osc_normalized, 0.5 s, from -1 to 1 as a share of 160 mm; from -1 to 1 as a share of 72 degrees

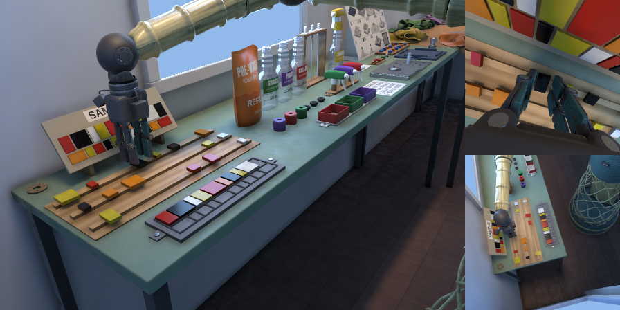R 905 -233 46, 0 0 -100, -54 -84 0, 32. Camera 607 585 414, 8 -90 -43, -100 -5 -7

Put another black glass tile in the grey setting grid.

[-0.001, -0.001, -0.082, 0.000, 0.000, 0.000, 0.43]
